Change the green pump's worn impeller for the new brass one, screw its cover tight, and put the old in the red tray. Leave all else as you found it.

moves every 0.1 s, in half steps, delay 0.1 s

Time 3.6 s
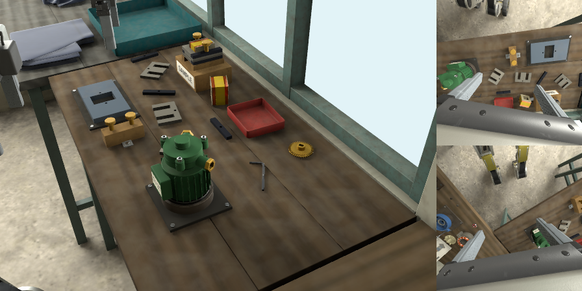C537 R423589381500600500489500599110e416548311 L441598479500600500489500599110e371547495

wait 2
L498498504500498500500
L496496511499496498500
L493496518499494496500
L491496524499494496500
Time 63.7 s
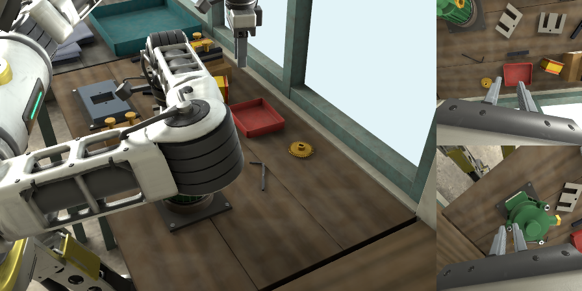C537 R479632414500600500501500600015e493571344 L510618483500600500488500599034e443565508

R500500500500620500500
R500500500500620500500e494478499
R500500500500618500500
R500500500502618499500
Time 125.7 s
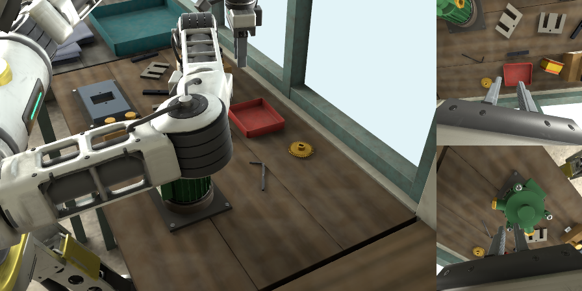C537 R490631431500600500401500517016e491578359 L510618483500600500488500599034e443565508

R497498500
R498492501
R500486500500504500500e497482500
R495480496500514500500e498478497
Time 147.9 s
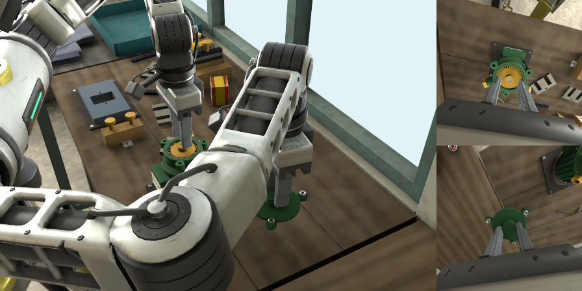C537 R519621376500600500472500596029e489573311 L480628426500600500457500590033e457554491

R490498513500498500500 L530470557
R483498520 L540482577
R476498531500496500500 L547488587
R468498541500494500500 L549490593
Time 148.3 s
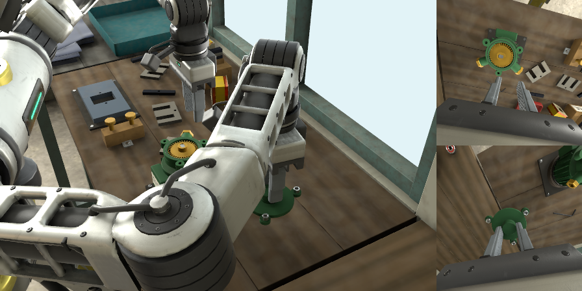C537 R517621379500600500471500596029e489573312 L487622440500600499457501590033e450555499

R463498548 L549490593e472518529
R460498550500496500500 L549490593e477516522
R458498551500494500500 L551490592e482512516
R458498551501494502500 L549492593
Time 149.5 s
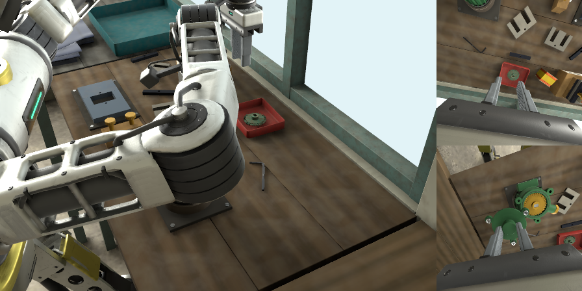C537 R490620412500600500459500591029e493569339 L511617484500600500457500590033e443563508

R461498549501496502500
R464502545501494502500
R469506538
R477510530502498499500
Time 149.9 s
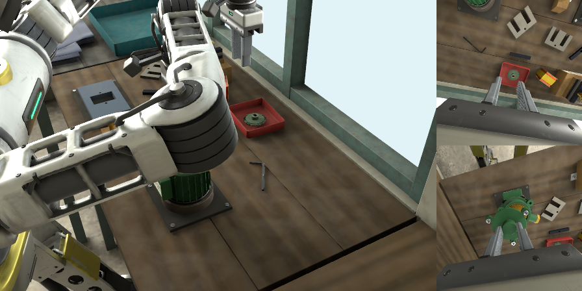C537 R482621422499600500456500590029e491568350 L511617484500600500457500590033e443563508

R486514518502498499500
R492518509500498500500
R495520504
R500518500
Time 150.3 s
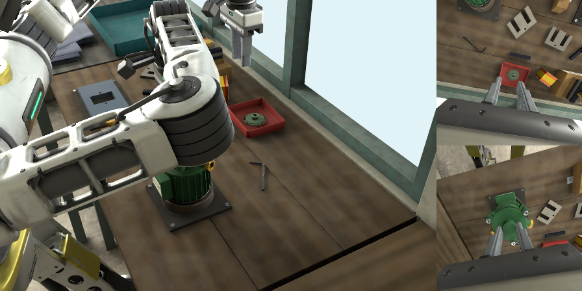C537 R479624426500600500455500589029e490570354 L511617483500600500457500590033e443563508

R500512500
R500506500
R500504500
hold
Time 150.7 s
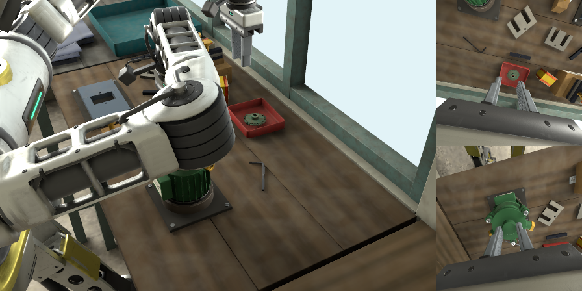C537 R479627426500600500455500589029e491571355 L511617483500600500457500590033e443563508

hold
hold
R500502500
R500506500
R499508498
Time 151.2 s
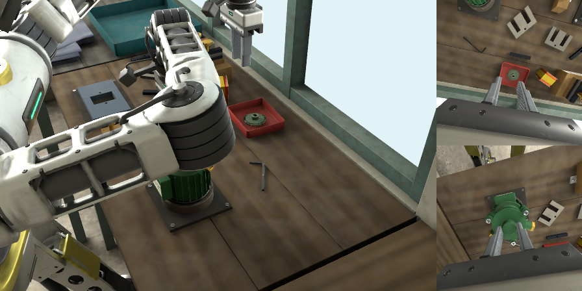C537 R480628426500600500455500589029e491572355 L511617483500600500457500590033e443563508

R499508498
R500506500
R500506500
R500506500
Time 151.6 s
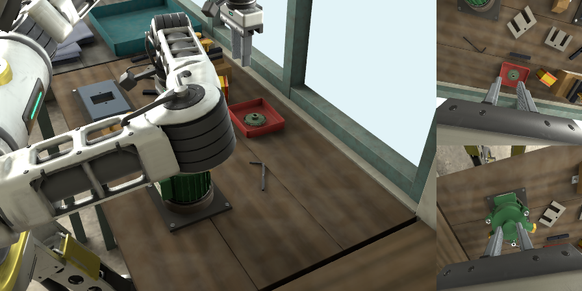C537 R479629426500600500455500589029e491572355 L511617483500600500457500590033e443563508

R500506500
hold
hold
R500506500500500500511
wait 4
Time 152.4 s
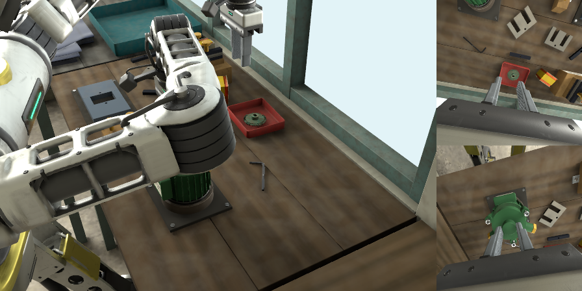C537 R479630426500600500455500589029e491573355 L511617483500600500457500590033e443563508

hold
R500496500500498500500
R499488498500494500500
R499484488500474500480
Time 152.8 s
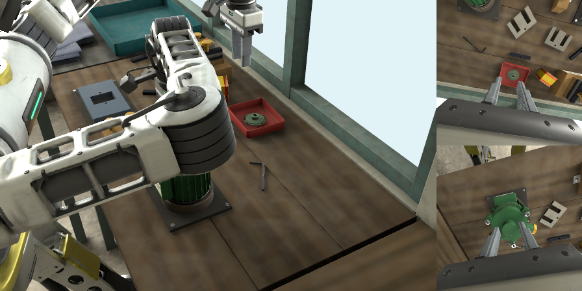C537 R479630426500600500454500589040e491573355 L511617483500600500457500590033e443563508

R500486473500440500500
R497492460500412500500
R498498454500398500500
R498502461500410500500e507506462
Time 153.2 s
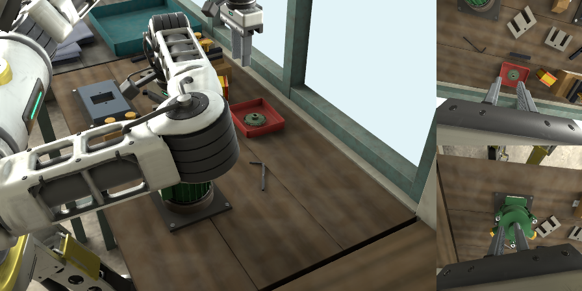C537 R479628421500600500423500564020e492573350 L511617483500600500457500590033e443563508

R499504476500442500500
R499504488498470501500
R499502496
hold
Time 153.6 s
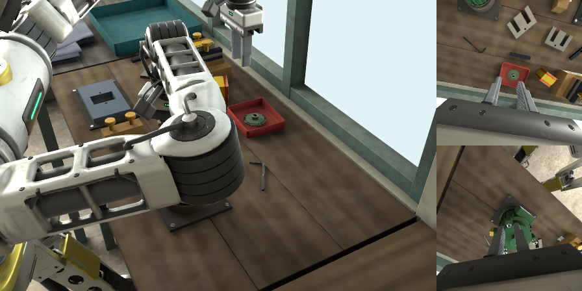C537 R479628415500600500402500522020e493575344 L511617483500600500457500590033e443563508

hold
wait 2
R500504500502500499495
R499506498
R499510498
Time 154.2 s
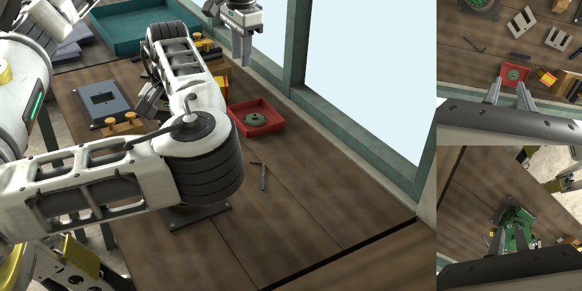C537 R479629415500600500402500521016e493575344 L511617483500600500457500590033e443563508

R499512498
R500512500
R502508499
R500504500
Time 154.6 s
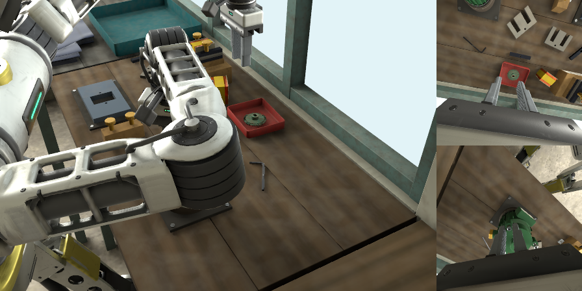C537 R479631414500600501402500521015e494576344 L511617483500600500457500590033e443563508

R500500500500500500485
R500500500
hold
hold
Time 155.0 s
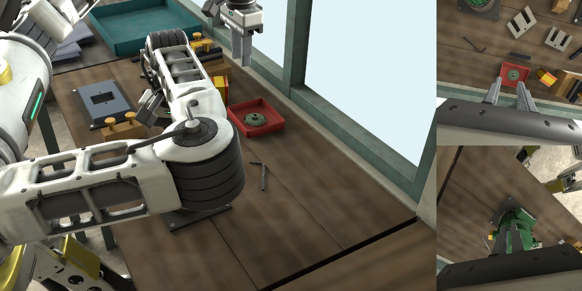C537 R479631414500600500402500521009e494576343 L511617483500600500457500590033e443563508

R500500500500508500500
R500500500500550500500
R500500500498594501500
R500500500498614501500
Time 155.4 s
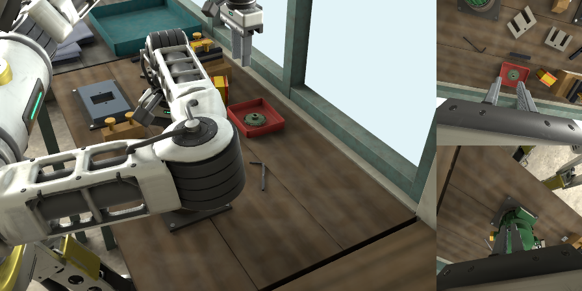C537 R479631414500600501407500536009e494576343 L511617483500600500457500590033e443563508

R500500500500618500500
R500500500499618498500e496478501
R500500500500618500500
R500500500500618500500 L500500500
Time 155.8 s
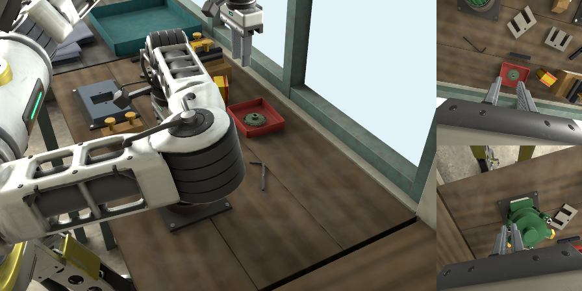C537 R478631414500600500467500594009e493573344 L511618483500600500457500590033e443563508

R500500500500618500500
R500500500500618500500
R500500500500618500500
R500500500500618500500e494476502
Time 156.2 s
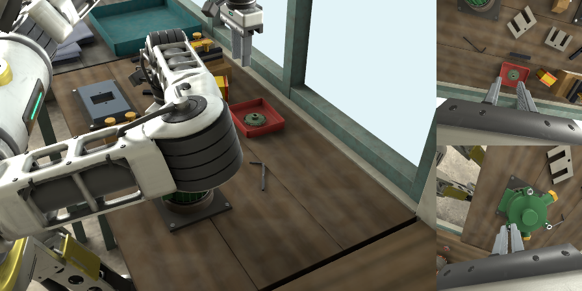C537 R478631414500600500552500586009e492569344 L511617483500600500457500590033e443563508

R500500500500620500500
R500500500500620500500
R500500500500618500500
R500500500500618500500e491474504
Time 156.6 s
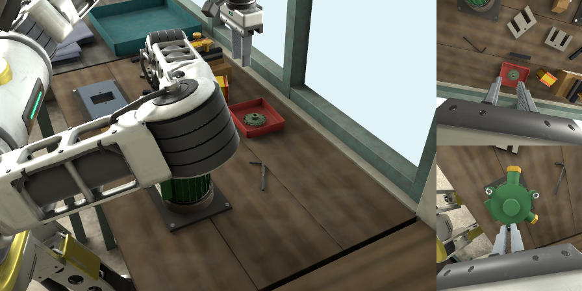C537 R479632414500600500599500513008e491565344 L511617483500600500457500590033e443563508

R500500500500618500500
R500500500498618501500
R500500500498618501500
R500500500500618500500e485468506
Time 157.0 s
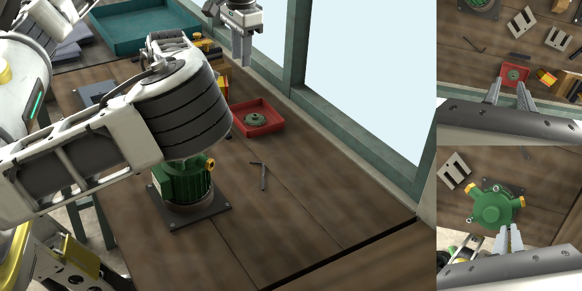C537 R479632414500600500573500432008e489559345 L511618483500600500457500590033e443563508

R500500500500620500500
R500500500500620500500
R500500500500618500500
R500500500499618498500
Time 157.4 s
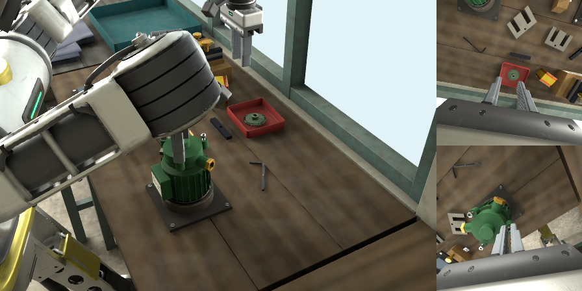C537 R479632414500600500493500400008e486553346 L511618483500600500457500590033e443563508

R500500500500618500500
R500500500500618500500
R500500500500610500500
R500500500500570500500
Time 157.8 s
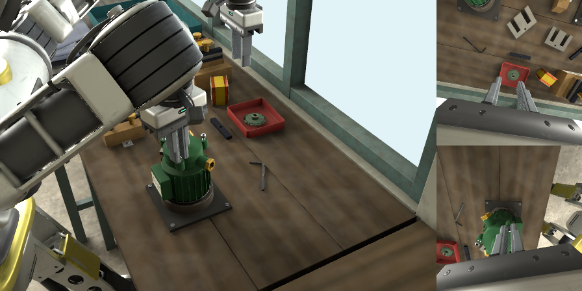C537 R479632414500600500419500442008e481546349 L511617483500600500457500590033e443563508

hold
hold
hold
R500500500500450500510
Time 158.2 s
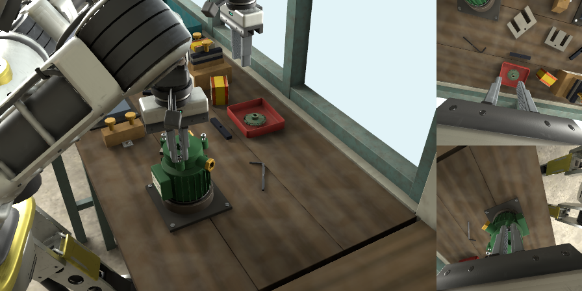C537 R479632414500600500405500469008e479543350 L511618483500600500457500590033e443563508

R500500500500402500507
R500500500500382500500
R500500500500380500500
R500500500500380500500
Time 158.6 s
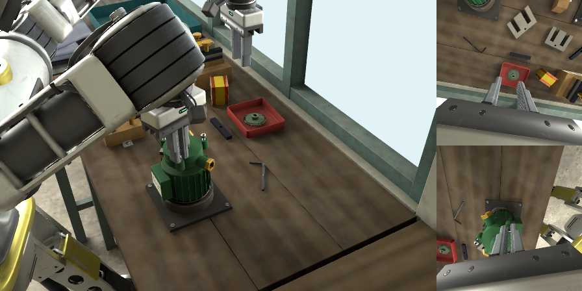C537 R479632414500600500437500422008e483548348 L511618483500600500457500590033e443563508

R500502500500382500500
R500502500500382500500e514526495
R500500500500380500500
R500498500500380500500
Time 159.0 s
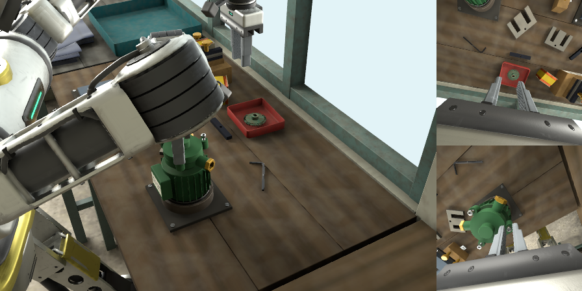C537 R479632414500600500521500402015e487555346 L511618483500600500457500590033e443563508

R502500499500382500500
R500500500500382500500
R500500500500380500500
R500502500500380500500
